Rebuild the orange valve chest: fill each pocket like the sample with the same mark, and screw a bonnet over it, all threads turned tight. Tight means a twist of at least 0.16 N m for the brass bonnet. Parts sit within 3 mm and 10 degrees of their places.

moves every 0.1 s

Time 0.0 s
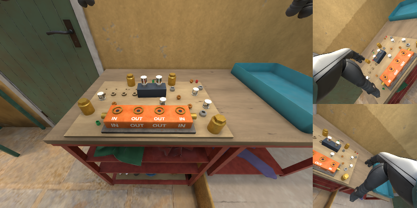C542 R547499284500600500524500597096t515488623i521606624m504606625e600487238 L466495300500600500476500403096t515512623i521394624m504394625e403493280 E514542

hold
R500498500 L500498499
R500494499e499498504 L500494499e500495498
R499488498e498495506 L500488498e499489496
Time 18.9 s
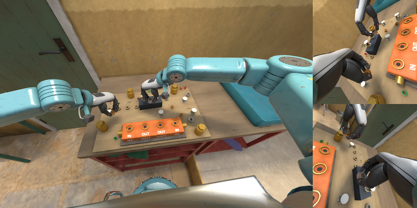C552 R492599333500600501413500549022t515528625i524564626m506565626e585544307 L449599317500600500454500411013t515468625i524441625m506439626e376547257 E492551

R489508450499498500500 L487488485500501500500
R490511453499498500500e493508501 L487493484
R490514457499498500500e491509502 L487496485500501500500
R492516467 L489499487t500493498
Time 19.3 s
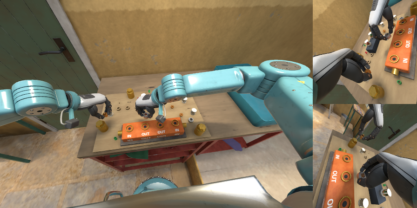C552 R488603313500600500411500546022t515528625i524564626m506565626e582548308 L443596311500600500453500412013t515468625i524441625m506439626e371544249 E492551

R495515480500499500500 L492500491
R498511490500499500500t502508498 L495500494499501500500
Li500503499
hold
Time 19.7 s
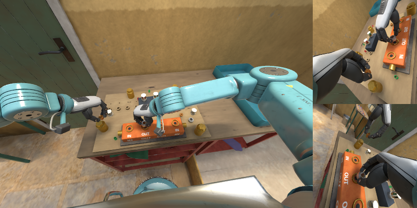C552 R487608307500600500411500545022t516528625i524564626m506565626e581551308 L441595308500600500452500412013t515468625i524441625m506439626e370543244 E492551

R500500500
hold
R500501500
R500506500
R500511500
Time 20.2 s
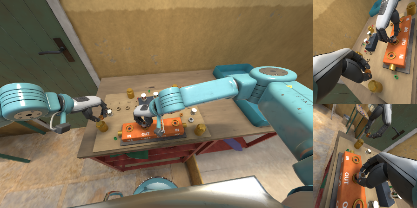C552 R487609307500600500411500545022t516528625i524564626m506565626e581552308 L441595308500600499452499412013t515468625i524441625m506439626e370543245 E492551

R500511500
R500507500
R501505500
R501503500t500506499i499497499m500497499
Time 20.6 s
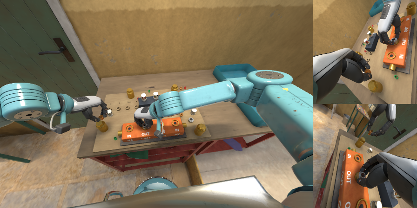C552 R487612307500600500411500545022t516528625i524564626m506565626e581554307 L441595308500600499452499412013t515468625i524441625m506439626e370543245 E492551

Rt500502500i500499500m500499500
R500500500t500499500i500501500m500501500
Rt500499500i500501500
Rt500498500i500502500m500502500
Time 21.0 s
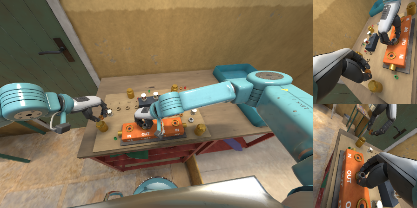C552 R487613307500600500411500545025t516527625i524566626m506566626e581555307 L441595308500600499452499412013t515468625i524441625m506439626e370543245 E492551

Rt500498500i500503500m500503500
Rt500495500i500507500m500506500
hold
Rt499497499
